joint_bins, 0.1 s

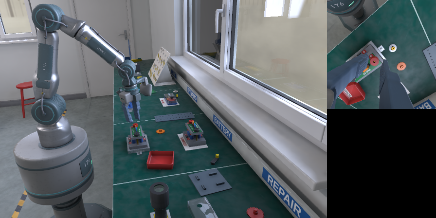R joints -7 7 128 5 41 45, 429 66 124, 7 6 -100, 65 76 9, 33. Torso joints 64. Base. Camera 647 -1026 629, -7 92 -39, 100 5 -5

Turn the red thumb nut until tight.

128 128 128 128 128 128 93 128 128 128 128
